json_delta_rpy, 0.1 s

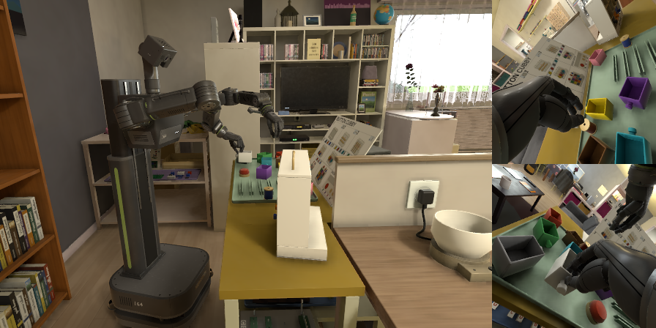R 399 169 865, 22 5 -97, 95 22 22, 0, tips 13 35 104, 20 46 105, 6 46 105, -8 34 51, -17 33 46. L 582 162 953, 11 -9 -99, -76 64 -15, 6, tips 12 -31 104, 20 -48 105, 5 -49 105, -8 -34 55, -18 -33 50. Base. Camera 805 -1180 1200, -25 93 -27, 97 26 -2

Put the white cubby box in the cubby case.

{"right": {"position": {"x": 3.9, "y": -23.1, "z": 2.7}, "rotation": {"roll": 0.0, "pitch": -0.1, "yaw": -0.6}, "grip": 0.01, "ring": {"ring_x": 0.2, "ring_y": -0.2, "ring_z": -2.0}, "little": {"little_x": -0.7, "little_y": 0.0, "little_z": -2.0}}, "left": {"grip": 0.06}}
